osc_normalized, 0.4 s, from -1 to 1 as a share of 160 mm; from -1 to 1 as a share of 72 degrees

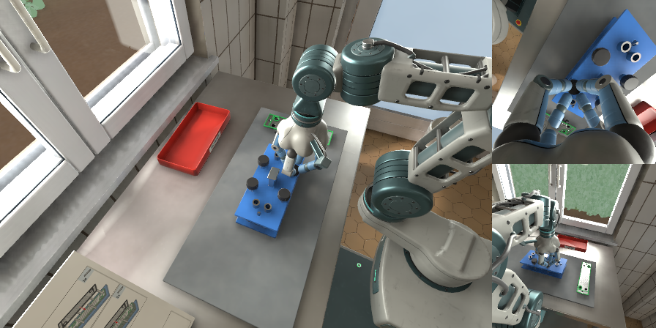R 451 -15 1033, 0 0 -100, 100 -7 0, 18, tips 0 -19 157, 19 0 157, 0 18 157, -18 0 157. Base. Camera 380 379 1570, 27 -52 -81, -89 -45 -2

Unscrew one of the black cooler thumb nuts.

[0.000, 0.003, 0.000, 0.001, 0.001, -0.715, 0.77, 0.000, 0.000, 0.000, 0.000, 0.000, 0.000, 0.000, 0.000, 0.000, 0.000, 0.000, 0.000, 0.000, 0.000, 0.000]
